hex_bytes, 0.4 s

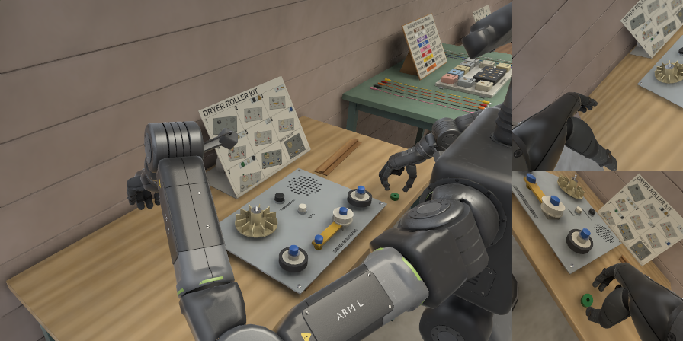R 436 728 1082, 0 100 0, -95 0 30, 39, tips 15 20 124, 23 74 126, 6 74 125, -10 40 66, -22 39 59. L -165 469 605, 0 100 0, 58 0 -82, 96, tips 15 12 123, 21 -106 124, 4 -106 125, -13 -107 122, -28 -104 102. Base. Camera 774, 0 52 85, 100 1 0

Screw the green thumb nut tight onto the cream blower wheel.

8037F391F800800800AA27FF8358008007B97F38027D58028008008008008008007FF8057FF800800800000800800800800800800800800800800800800800800800800800800
